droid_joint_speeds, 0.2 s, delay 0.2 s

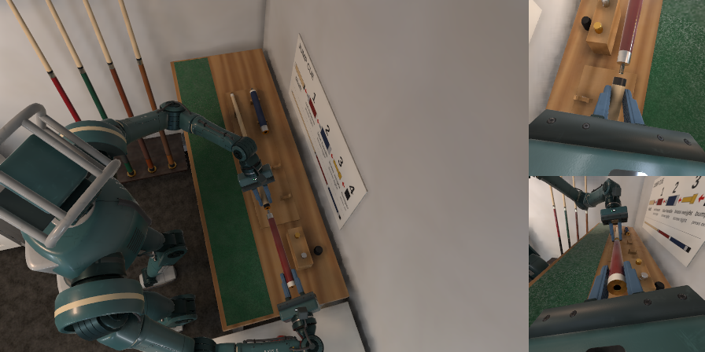R joints 34 24 -2 63 -75 100 -104, 517 -205 110, 0 99 -13, 94 5 34, 25. L joints 54 35 -57 97 73 -68 137, 515 62 80, 22 -55 -81, -97 -3 -24, 21. Torso joints 386. Base. Camera 325 -412 1217, 16 44 -88, 97 -25 5

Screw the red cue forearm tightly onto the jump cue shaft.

[0.00, 0.00, 0.00, 0.00, 0.00, 0.00, 0.00, 1.00, 0.02, -0.06, -0.01, -0.02, -0.04, -0.01, 0.04, 1.00, 0.000, 0.000, 0.000, 0.00]
